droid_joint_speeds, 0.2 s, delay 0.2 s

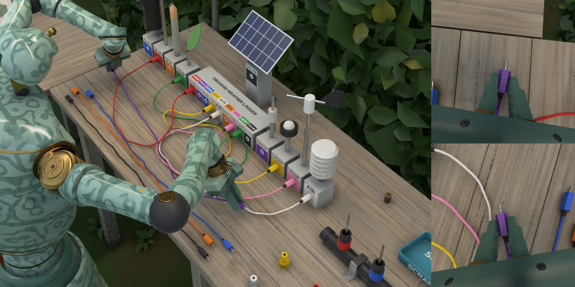R joints 131 70 -126 119 -147 106 -102, 487 -433 893, 21 -42 -88, -88 -47 1, 15. L joints 124 44 -121 110 -135 113 -72, 510 314 891, 6 46 -89, 99 -13 0, 15. Torso joints 219. Base. Camera -197 -1362 2279, 39 59 -71, 81 -58 -3

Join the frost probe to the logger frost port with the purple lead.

[-0.02, -0.20, 0.12, -0.12, 0.19, -0.24, -0.35, 1.00, 0.17, 0.26, -0.08, 0.09, -0.08, -0.36, -0.66, 1.00, 0.000, 0.000, 0.000, 0.00]
